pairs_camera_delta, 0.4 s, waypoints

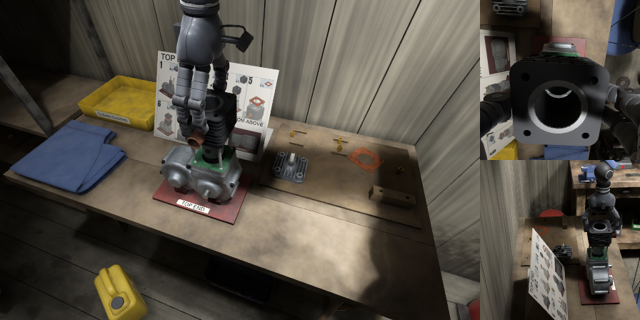R -67 -112 499, -3 68 74, -34 69 -64, 95, tips 0 -62 177, 15 56 179, -15 56 178. Base. Camera 607, 0 -68 -74

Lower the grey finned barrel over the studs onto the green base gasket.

position x=+1 y=+20 z=+21 rotation rx=+0.1 ry=+0.0 rz=+0.1 grip=-15 thumb thumb_x=+0 thumb_y=+33 thumb_z=-4 index index_x=+0 index_y=-28 index_z=-3 middle middle_x=+0 middle_y=-28 middle_z=-3 | base forward=+0 left=+0 turn_left=+0.0
